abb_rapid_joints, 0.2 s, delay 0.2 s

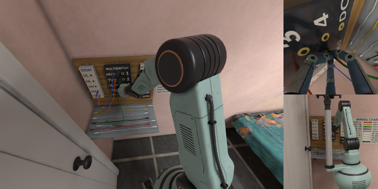R joints -5 19 116 -36 -23 -98, 615 109 1068, 79 30 -53, -57 69 -45, 0, tips 0 -2 143, 10 3 146, -8 4 146. Torso joints 288. Base. Head -25 43. Camera 47 175 1544, 66 -30 -69, -42 -91 0
MoveAbsJ [-4.5,19.1,116.3,-36.1,-23.1,-97.6], vmax, fine, tool0;
g_MoveTo 0.0;
Set_thumb [0.0,-1.6,142.9];
Set_index [9.8,2.5,145.9];
Set_middle [-7.9,3.6,146.1];
Set_torso [287.9];
Set_base [0.0,0.0,0.0];
Set_head [-24.9,43.5];

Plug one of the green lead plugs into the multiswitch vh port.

g_MoveTo 13.9;
Set_thumb [0.0,-14.6,146.4];
Set_index [12.8,7.4,146.9];
Set_middle [-13.0,8.4,147.1];
